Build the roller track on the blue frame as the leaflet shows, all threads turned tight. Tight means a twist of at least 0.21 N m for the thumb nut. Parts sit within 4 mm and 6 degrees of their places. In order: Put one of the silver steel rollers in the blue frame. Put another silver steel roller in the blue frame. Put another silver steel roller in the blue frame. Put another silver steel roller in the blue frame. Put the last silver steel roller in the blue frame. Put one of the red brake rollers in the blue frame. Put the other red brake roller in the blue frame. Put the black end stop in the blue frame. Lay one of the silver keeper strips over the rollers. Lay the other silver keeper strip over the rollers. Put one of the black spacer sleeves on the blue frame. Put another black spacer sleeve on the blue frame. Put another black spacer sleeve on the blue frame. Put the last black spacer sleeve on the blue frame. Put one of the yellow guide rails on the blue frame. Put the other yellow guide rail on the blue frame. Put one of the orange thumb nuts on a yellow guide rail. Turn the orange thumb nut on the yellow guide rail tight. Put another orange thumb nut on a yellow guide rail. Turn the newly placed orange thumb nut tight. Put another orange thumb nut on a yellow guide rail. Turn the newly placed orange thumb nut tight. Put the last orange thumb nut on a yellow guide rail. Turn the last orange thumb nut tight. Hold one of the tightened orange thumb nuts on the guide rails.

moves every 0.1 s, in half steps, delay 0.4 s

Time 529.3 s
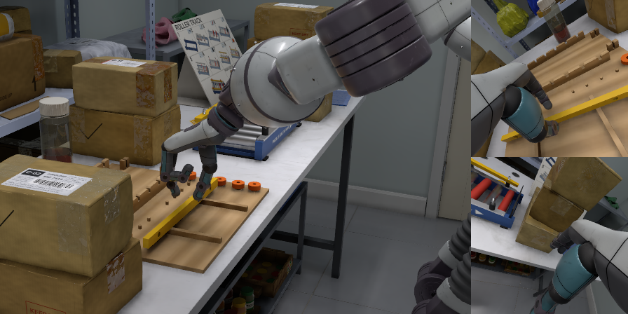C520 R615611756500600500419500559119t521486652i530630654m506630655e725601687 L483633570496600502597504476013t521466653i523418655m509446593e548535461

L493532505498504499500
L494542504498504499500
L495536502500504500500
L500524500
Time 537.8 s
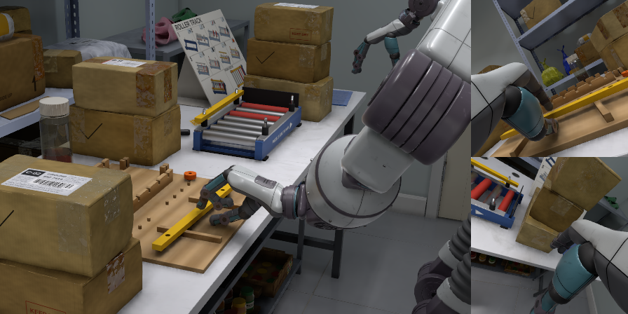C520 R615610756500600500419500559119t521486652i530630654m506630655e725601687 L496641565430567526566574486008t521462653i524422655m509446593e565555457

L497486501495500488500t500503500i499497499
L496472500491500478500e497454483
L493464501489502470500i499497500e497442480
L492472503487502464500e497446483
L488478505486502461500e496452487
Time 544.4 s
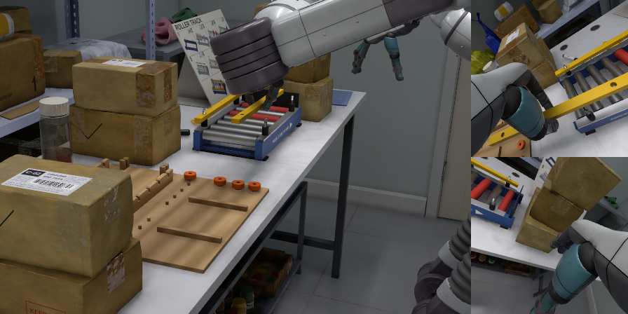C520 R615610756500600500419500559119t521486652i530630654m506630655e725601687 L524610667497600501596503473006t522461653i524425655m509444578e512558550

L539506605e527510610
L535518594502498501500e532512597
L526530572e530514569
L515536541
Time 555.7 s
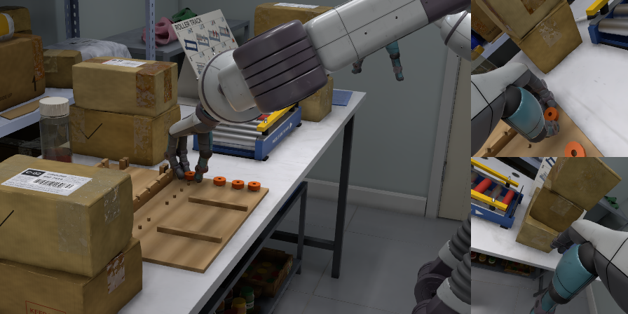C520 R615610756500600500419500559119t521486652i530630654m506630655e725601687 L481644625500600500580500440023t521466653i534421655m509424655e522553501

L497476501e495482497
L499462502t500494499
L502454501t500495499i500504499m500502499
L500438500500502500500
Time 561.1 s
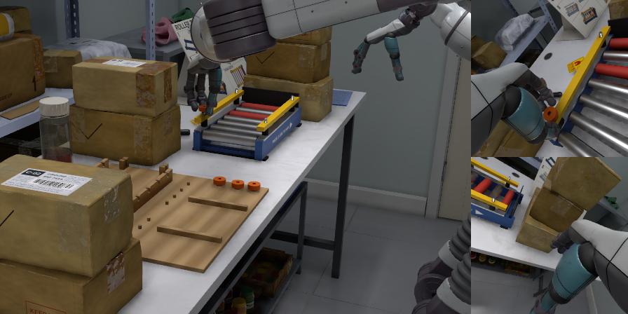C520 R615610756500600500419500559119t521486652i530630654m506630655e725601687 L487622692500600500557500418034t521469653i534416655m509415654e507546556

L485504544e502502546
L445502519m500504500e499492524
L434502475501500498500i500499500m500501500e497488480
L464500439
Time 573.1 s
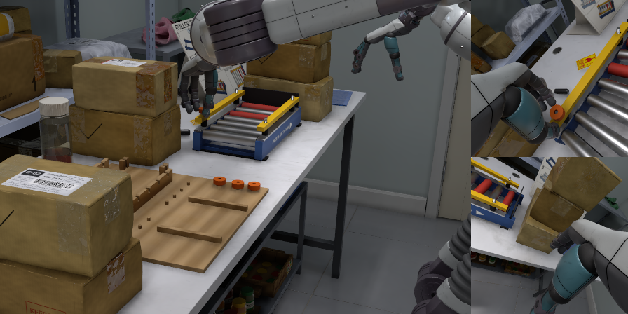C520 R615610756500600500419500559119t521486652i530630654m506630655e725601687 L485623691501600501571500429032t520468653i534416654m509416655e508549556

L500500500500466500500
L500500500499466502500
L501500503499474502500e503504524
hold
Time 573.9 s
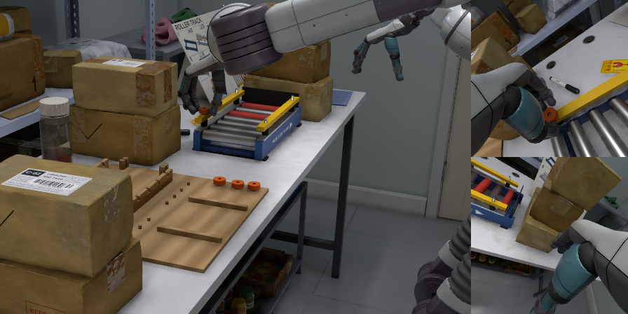C520 R615611756500600500419500559119t521486652i530630654m506630655e725601687 L487623693500600501593500464033t521468654i534416654m509416655e511554566

L501498498t500494500i500504501m500505500
L499498497t500494500i500505500m500505500
L499500497t500499500i500507500m500505500
L498500499500504500500i500507500m500505500
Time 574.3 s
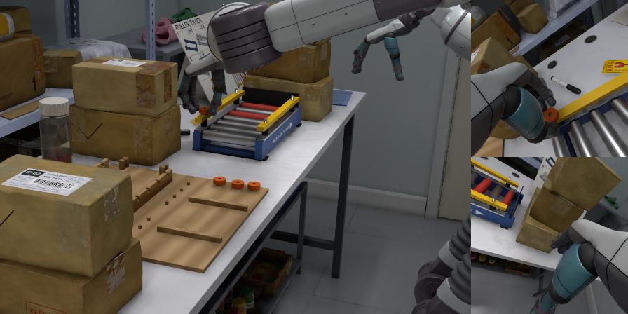C520 R615610756500600500419500559119t521486652i530630654m506630655e725601687 L486623692500600500593500464032t521468654i534416654m509416655e511554566

L500500500500512500500t500500499i500501500m500505500
L500502500500524500500m500506500
L501502498500532500500m500505500
L500500500501536498500t500498500i500504499m500501500
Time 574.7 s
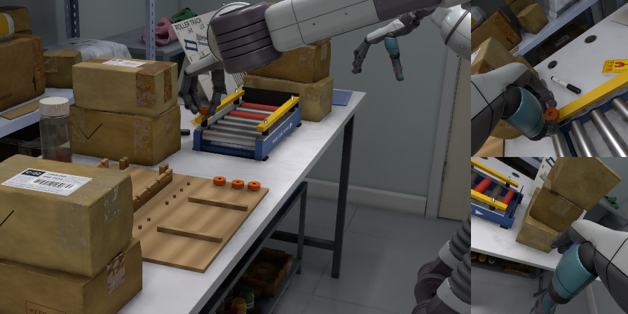C520 R615610756500600500419500559119t521486652i530630654m506630655e725601687 L487623692500600500593500464023t521465654i534421655m509422655e511554566

L500500500501536498500t501486497i499510497m500504497e492480476
L500500500501538498500t502475492i498516495m499510494
L500498500500538500500t503467488i497520493m499513493
L500498500500538500500
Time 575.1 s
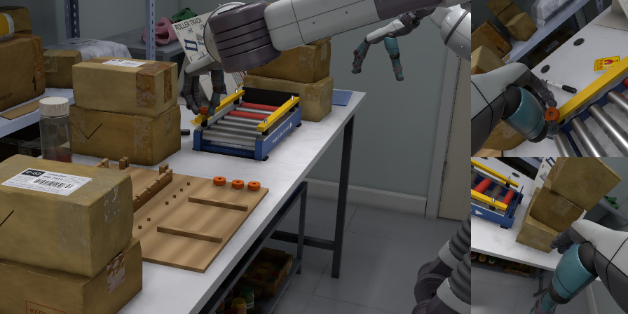C520 R615610756500600500419500559119t521486652i530630654m506630655e725601687 L486623692499600500586501448022t521466653i534420655m509427655e510553563

L500498500501536498500
L500498500501538498500e491476487
L502498501501538498500i496520493
L502498501500538500500
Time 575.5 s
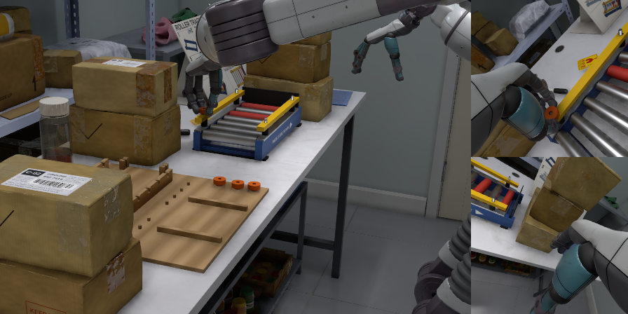C520 R615610756500600500419500559119t521486652i530630654m506630655e725600687 L486623692500600500567500426017t522462653i535422655m509429653e508548557

L502500501500498500500t498469488i497522492m499508496
hold
Lt496469488m500505498
hold
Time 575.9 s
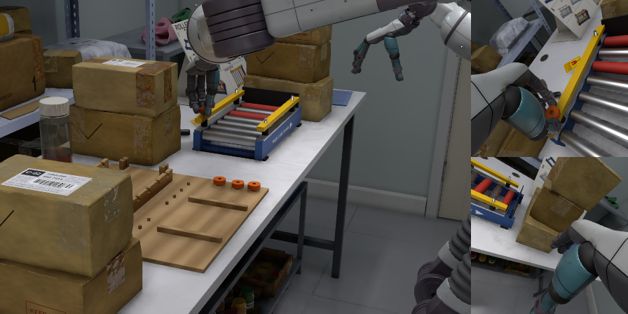C520 R615610756500600500419500559119t521486652i530630654m506630655e725601687 L486623692500600500549500413017t526463653i533420655m509432652e507545555

hold
L500500500500500500500
Lt496469488
hold
hold
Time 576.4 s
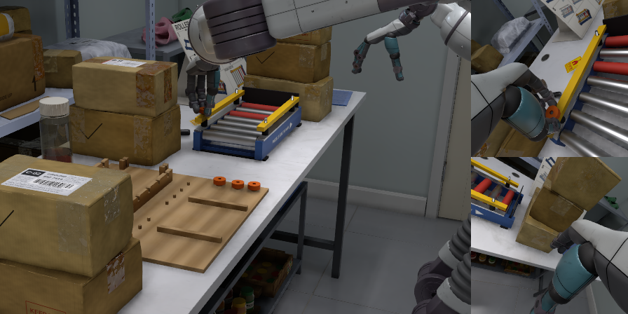C520 R615610756500600500419500559119t521486652i530630654m506630655e725601687 L486623692499600500553501415016t525463653i534420655m509432652e507546555

hold
L500500500500500500500
hold
Lt495469488
hold
Lt497481494i498514496m500504499
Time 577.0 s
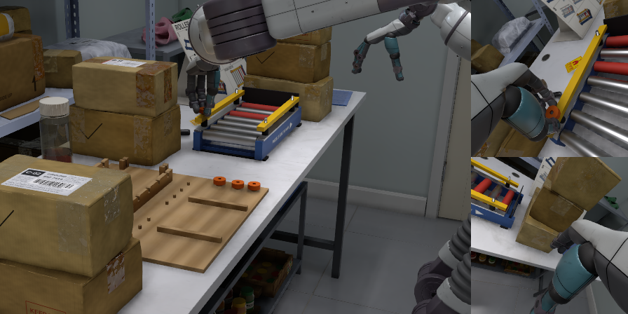C520 R615610756500600500419500559119t521486652i530630654m506630655e725601687 L486623692499600501553501415016t524462653i534420655m509432652e507546555

Lt506500501i499502500m500501500
Lt509505501i500499500m500499500
Lt508504501i499499500m500498500
Lt505503501i500499500
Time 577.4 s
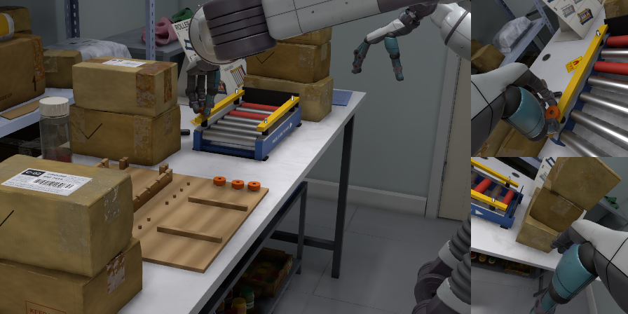C520 R615610756500600500419500559119t521486652i530630654m506630655e725601687 L486623692499600501554501416011t515458651i535421655m509432652e507546555

Lt503502500i500499500m500498500
Lt502504500i500496499m500495500
Lt500507500i499493499m500485501
Lt498506500i499495499m500482501
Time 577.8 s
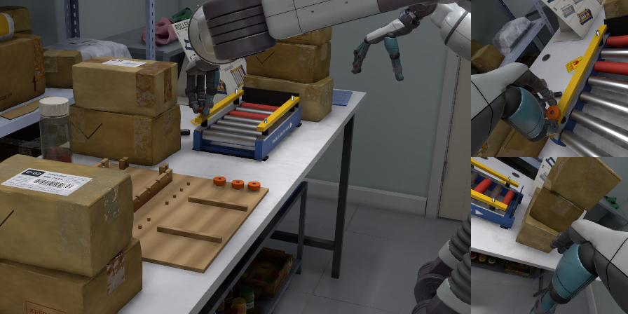C520 R615610756500600500419500559119t521486652i530630654m506630655e725601687 L485623691499600501553501415018t522463653i535419656m509431653e507546555

Lt498502501i499499500m500486502
L500500500500496500500t498499500i500502500m500496501
L499500502499484497500m500502501
L501500503499472497500i500502500
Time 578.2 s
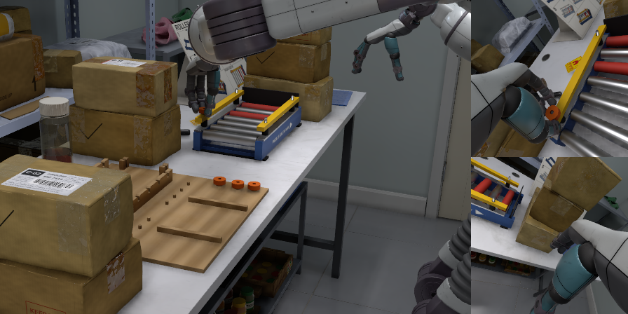C520 R615610756500600500419500559119t521486652i530630654m506630655e725601687 L486623692499600501553501415031t524469653i534414655m509422653e507546555

L501498503500464500500i500501500
L502500501500462500500
L502500501500464500500e505512521
L502500501500464500500
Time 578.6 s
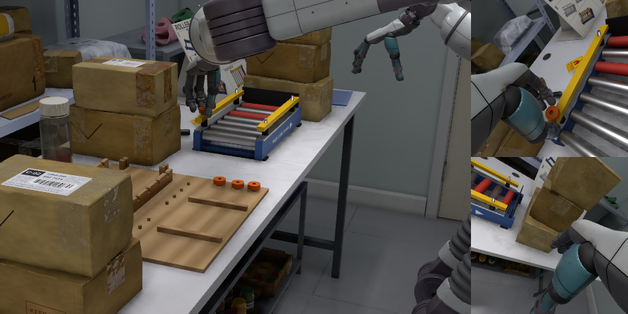C520 R615610756500600500419500559119t521486652i530630654m506630655e725601687 L486623692500600500557500418035t522470653i534414655m509414654e507547556

L502500501497464501500
L504502502497462501500
L503500504499464502500
L501500503500468500500e504508527
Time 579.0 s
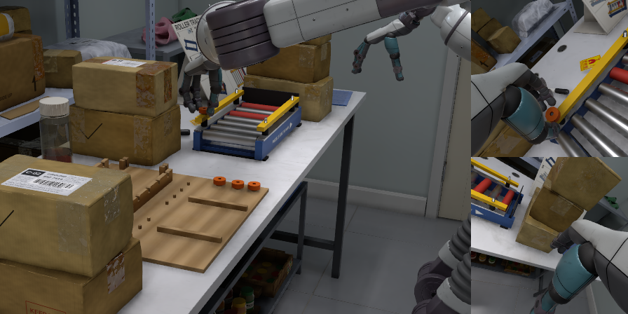C520 R615610756500600500419500559119t521486652i530630654m506630655e725601687 L486623692501600501578500437034t522469653i534415655m509415654e509551560

hold
hold
hold
hold
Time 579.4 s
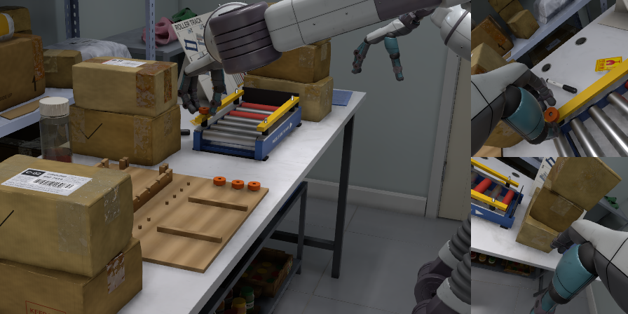C520 R615610756500600500419500559119t521486652i530630654m506630655e725601687 L486623692501600501591500459034t522469653i534415655m509415654e511554565

hold
hold
L501500503
hold
hold
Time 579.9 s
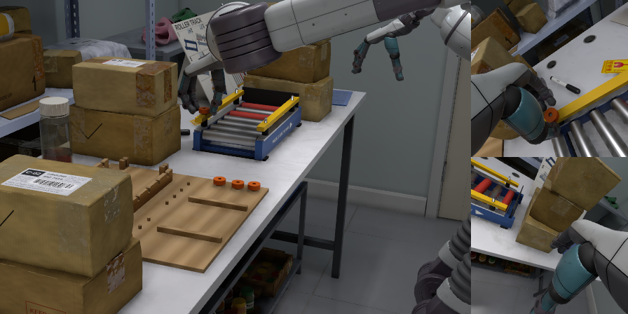C520 R615610756500600500419500559119t521486652i530630654m506630655e725601687 L486623692501600500593499463034t522469653i534415655m509415654e510554566

hold
L499498497t500498500i500503500m500503500
Lt500496500i500505500m500505500
L499500497i500505500m500505500
Lt499500500i500506500m500505500
L498502499500504500500i500506500m500505500
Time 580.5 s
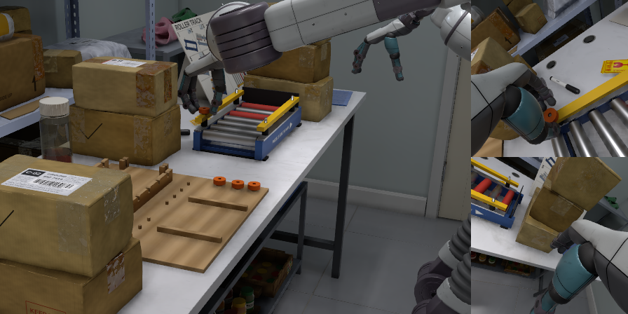C520 R615610756500600500419500559119t521486652i530630654m506630655e725601687 L486623693501600500593499463034t522469653i534415655m509415654e511554566

L498500499500512500500t500502500i500506500m500505500
L498500499500522500500t500501500i500501500m500505500
L501500498500532500500m500505500
L503500499500536500500m500505500
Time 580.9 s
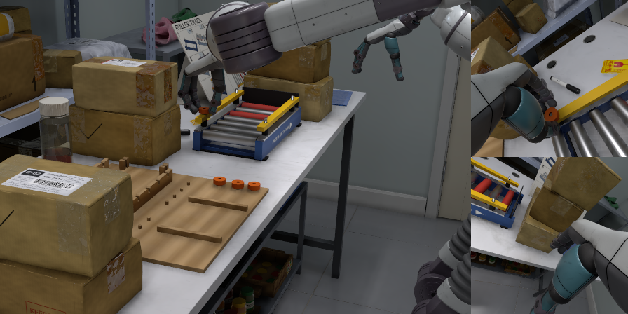C520 R615610756500600500419500559119t521486652i530630654m506630655e725601687 L486623692501600500593499463026t522467653i534421655m509421655e510554566

L503498499500538500500m500502500e492482476
L502500501501538498500t501487497i499509497m500505497
L502500501501538498500t502475493i498515495m499510494
L503500499501538498500t503467489i497520493m499514492
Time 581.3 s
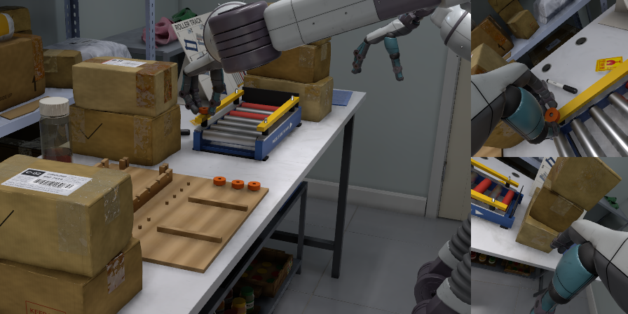C520 R615610756500600500419500559119t521486652i530630654m506630655e725601687 L486623692501600500585499448024t521468653i534422655m509427655e509552561

L503498499501538498500t503470490m499512494e492478485
L503498499501538498500i496520493
L502500501500538500500t502471490
L503500499500538500500
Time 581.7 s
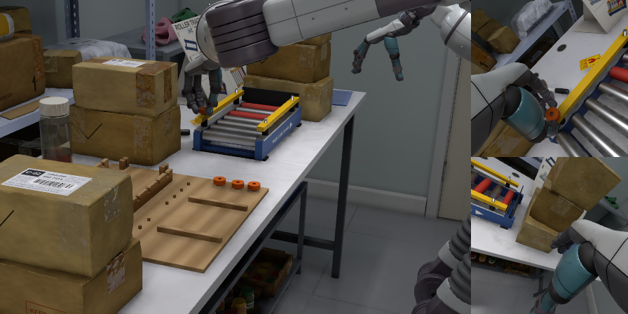C520 R615610756500600500419500559119t521486652i530630654m506630655e725601687 L486623692500600499571499430018t522465652i534422655m509430653e508549558

L503500499501538498500e494476499
L503500499501538498500
L503500499500538500500t498472490i497522493m500509496
L504500500498530499500
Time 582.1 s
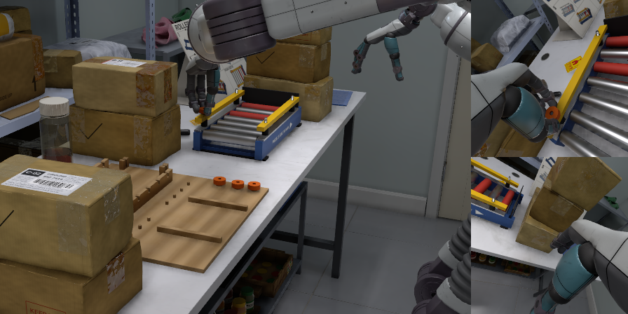C520 R615610756500600500419500559119t521486652i530630654m506630655e725601687 L486623692500600499551499414017t524463653i534422655m508432653e507546556

L504500500498520499500t496472490i497523492m500507496
L506500501498516499500t499472490i496526491m500508496
L507500499498514499500
L507500499498514499500
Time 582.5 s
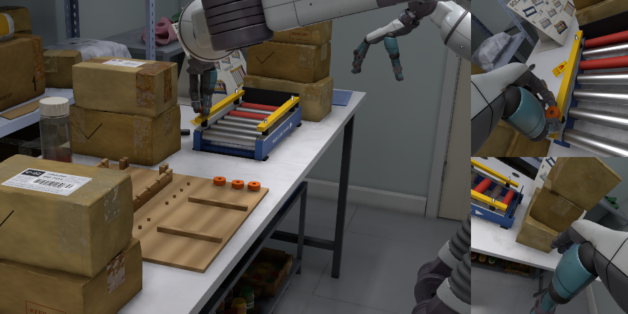C520 R615610756500600500419500559119t521486652i530630654m506630655e725600687 L486623692500600500527500404015t526462653i534421655m508434652e506542555

L507500499498514499500
L507500499498514499500i496527491m499506498
L509500500498514499500e499498506
L509500500500516500500e499498506
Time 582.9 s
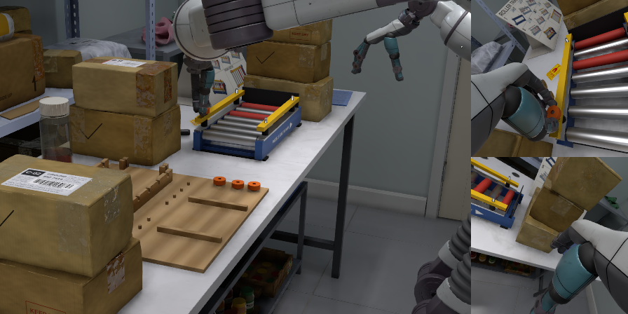C520 R615611756500600500419500559119t521486652i530630654m506630655e725601687 L485623692500600500515500401012t522460652i534420656m509436652e506542556

L507500499498516499500
L507500499498514499500
L507500499498514499500
hold
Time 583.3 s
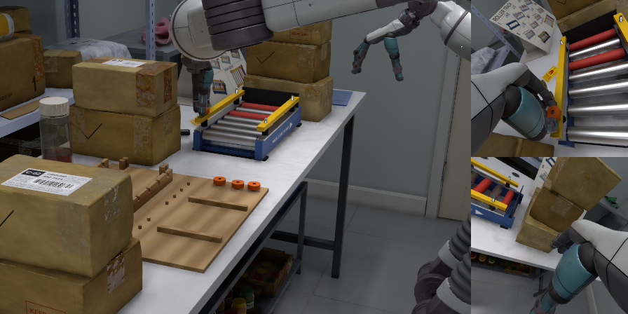C520 R615611756500600500419500559119t521486652i530630654m506630655e725601687 L485623692500600500506500400012t522460652i533420656m508437652e506542557

hold
hold
L501498498500500500500
hold
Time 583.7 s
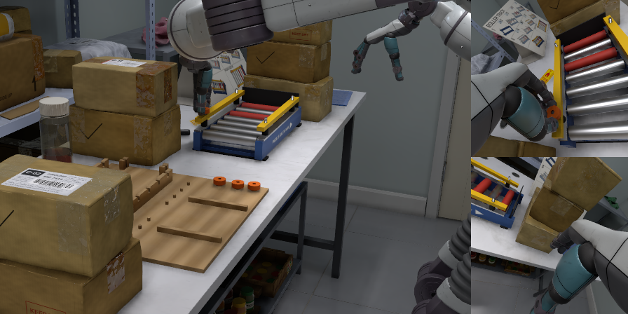C520 R615610757500600500419500559119t521486652i530630654m506630655e725601687 L485623692500600500499500400012t522460652i533420656m508437653e506542558

Li497528490m500504498
hold
L500500500500500500500
hold
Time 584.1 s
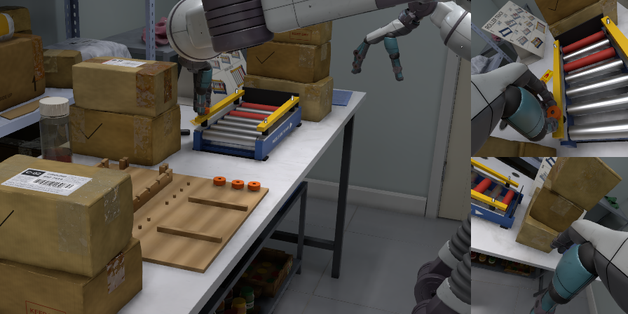C520 R615611757500600500419500559119t521486652i530630654m506630655e725601687 L485623692500600501498501400012t521460652i533420656m508437652e506543558

hold
hold
L500500500500500500500
hold
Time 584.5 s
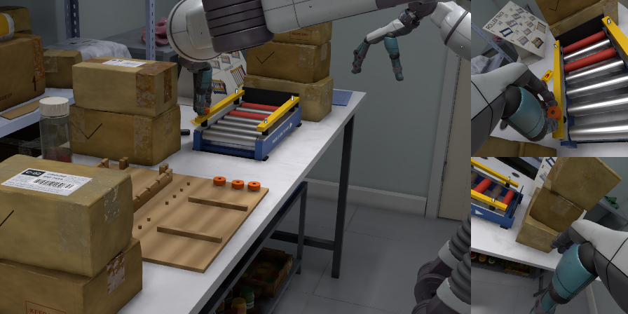C520 R615610756500600500419500559119t521486652i530630654m506630655e725601687 L485623692500600501498501400011t521460652i535421656m508437653e507543558

Lt501472489m500503498
hold
Lt501477493i496521493m500502499
Lt500491498i499508498m500501500
Lt500501500i500499500m499500500
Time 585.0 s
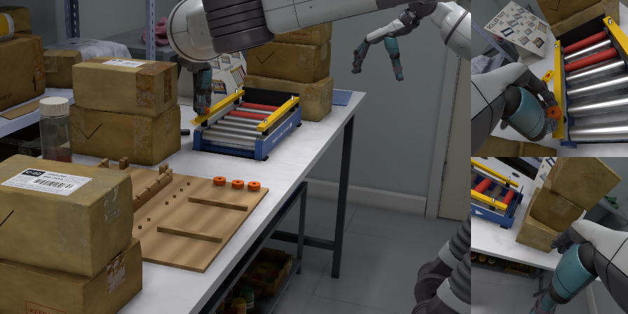C520 R615610756500600500419500559119t521486652i530630654m506630655e725601687 L485623692500600502499502400011t521460652i535421656m508437653e507543557

Lm500499500
Lt500501500
Li499500500m500499500
Lt500502500i500498500m500497500
Lt500506500i499495499m500490501
Lt501510500i499492498m500480501
Lt501511500m500480500
Lm500484501
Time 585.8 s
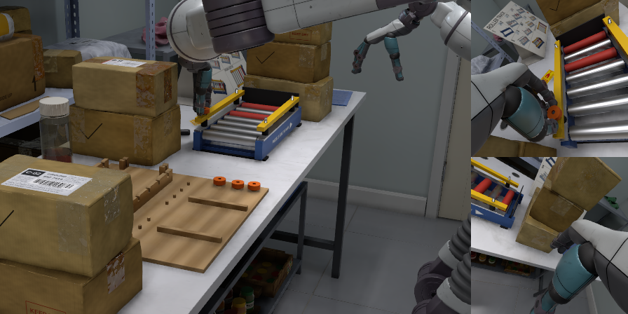C520 R615610756500600500419500559119t521486652i530630654m506630655e725601687 L485623692500600502499502400016t521463653i535419657m508435653e507543558

Lt500503501i500499500m501493501
Lt500499501i500501500
hold
Lt500498500
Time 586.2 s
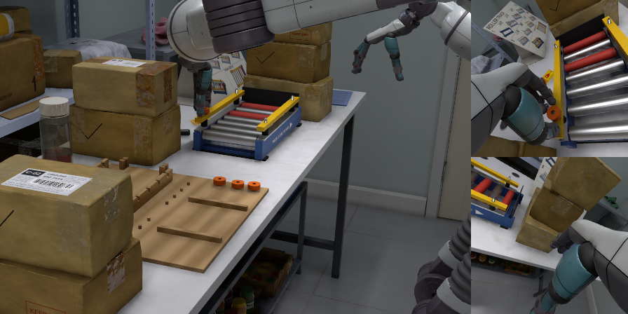C520 R615610756500600500419500559119t521486652i530630654m506630655e725601687 L485623692500600501498501400036t521472653i534412655m508418653e507543558

hold
hold
L504500500496488500500t500496500i500504500m500503500
L510502498496474500500t500497500i500502500m500501500
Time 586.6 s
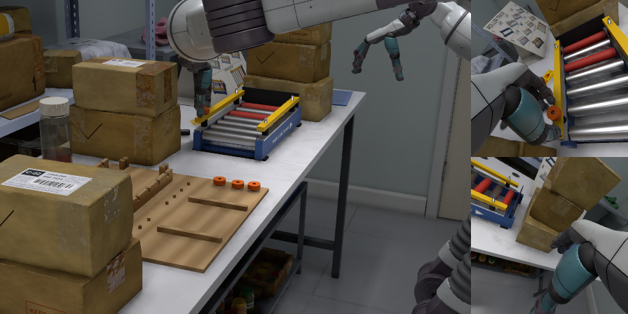C520 R615610756500600500419500559119t521486652i530630654m506630655e725601687 L485623692500600501498501400042t521473654i534412655m509411654e507543558

L509500500497466501500t500494499i500503499m500503499
L505500498500462500500t500498500i500501500m500502500
L502498501500462500500t500497500i500502500m500501500e497492496
L500502500500462500500t500495499i500503500m500502500
L499502502500462500500t500501500i500501500m500501500
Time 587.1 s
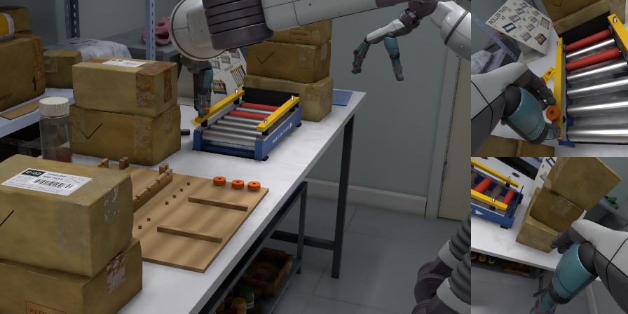C520 R615610756500600500419500559119t521486652i530630654m506630655e725601687 L486623692500600500507500400037t522471653i534414655m509413654e506541558

L502500501500460500500i500499500
L502500501500460500500
L502500501499462502500e504514511
L501500503499462502500
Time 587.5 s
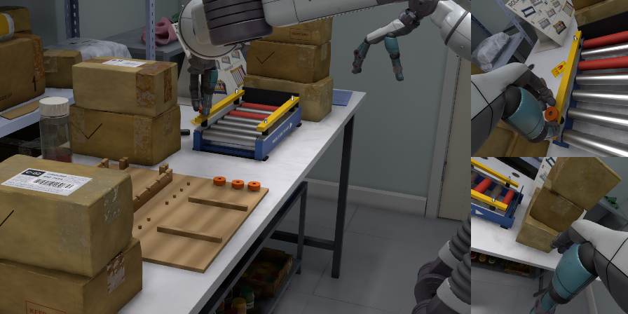C520 R615610756500600500419500559119t521486652i530630654m506630655e725601687 L486623692501600499533499406031t522467653i534416655m509415654e506540556

L503500504499462502500
L501500503500460500500
L500500500500460500500e507514522
L502500501499462502500
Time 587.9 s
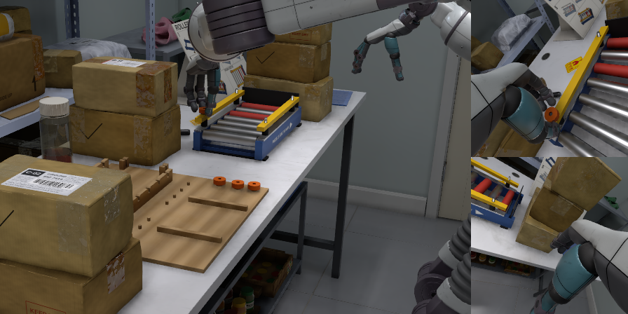C520 R615610756500600500419500559119t521486652i530630654m506630655e725601687 L486623692501600500558499418033t521469653i534415655m509415654e507544557

L504502502499462502500
L504504502500462500500
L501500503500464500500e507510530
L501500503497478501500
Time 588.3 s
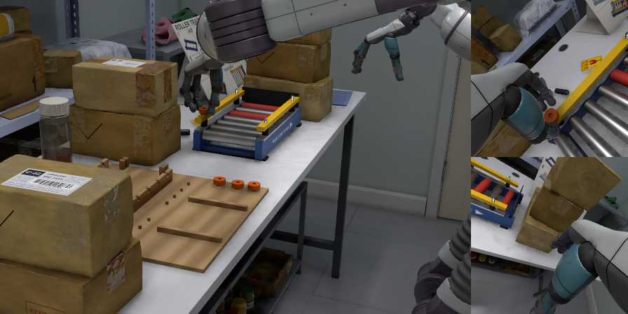C520 R615610756500600500419500559119t521486652i530630654m506630655e725601687 L486623693501600500578499438033t521469653i534415655m509415654e508548560

hold
L501502498
L501500498500500500500
hold
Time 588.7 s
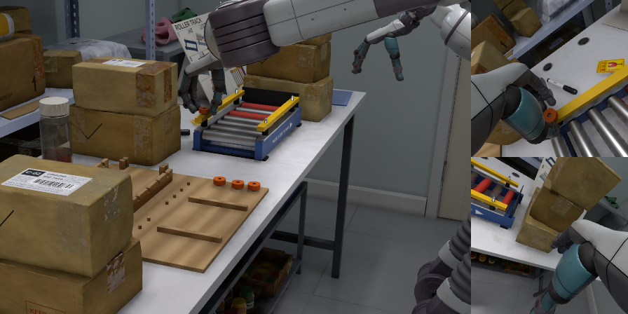C520 R615610756500600500419500559119t521486652i530630654m506630655e725601687 L487623693501600501592499460033t521469653i534415655m509415654e510551566

hold
L499502497
L496502494
hold
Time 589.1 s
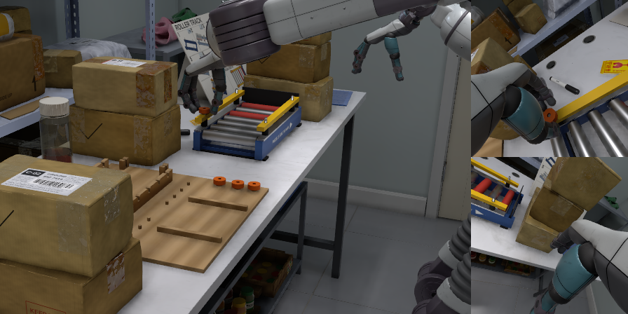C520 R615610756500600500419500559119t521486652i530630654m506630655e725600687 L487623693501600500593499464033t521469653i534415655m509415654e510551567

hold
hold
hold
Lt500496500i500504500m500503500
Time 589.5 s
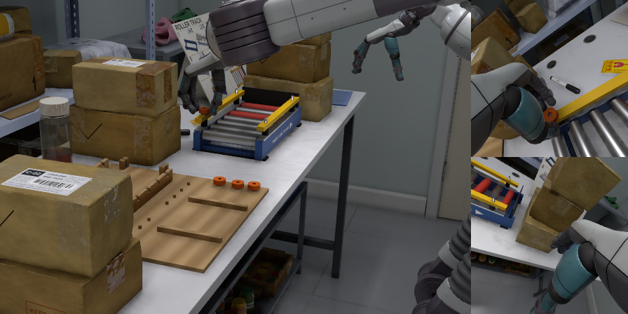C520 R615610756500600500419500559119t521486652i530630654m506630655e725600687 L486623692501600500593499464033t521469653i534415655m509415654e510551566

Lt500495500i500505500m500504500
L500498500t500495500i500505500m500504500
Lt500501500i500505500m500504500
Lt500501500i500505500m500504500
Li500505500m500504500
Li500500499m500504501
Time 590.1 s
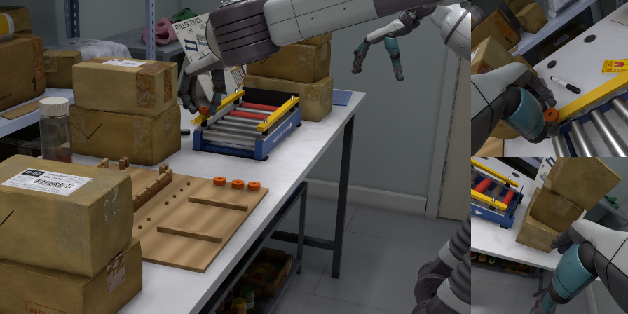C520 R615610756500600500419500559119t521486652i530630654m506630655e725600687 L486623692501600500593499464028t522466653i534419655m509418654e510551566

Li500499500m500504501
Lm500505500
Lm500506499
Lt501488497i499505498m499506497
